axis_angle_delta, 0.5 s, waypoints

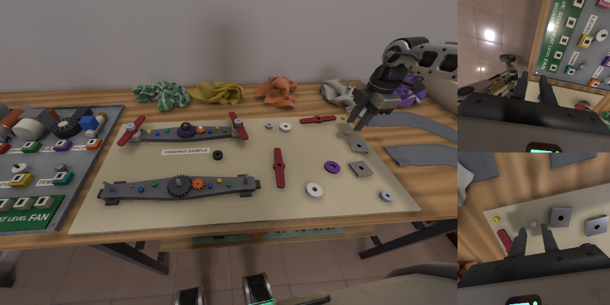R 479 -488 903, 0 0 -100, -100 8 0, 30. L 301 429 1014, 0 0 -100, 100 -10 0, 24. Base. Head -10 49. Camera 116 -13 1269, 64 -11 -76, -17 -99 0

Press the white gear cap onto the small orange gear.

right position: 0.1 0.1 -3.7
base: 0.0 0.0 0.0
head: 0.1 0.0
